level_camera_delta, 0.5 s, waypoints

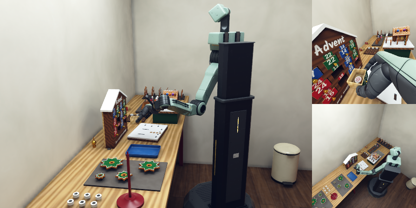R -133 591 1718, -71 70 3, 4 0 100, 33, tips 19 21 148, 20 92 150, 8 54 75, -13 52 67. Base. Camera 1611, -1 28 96, 100 2 0

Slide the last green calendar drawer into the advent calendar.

R442500512500500500484t503519497i501481497m500500500r500499500 B500500500
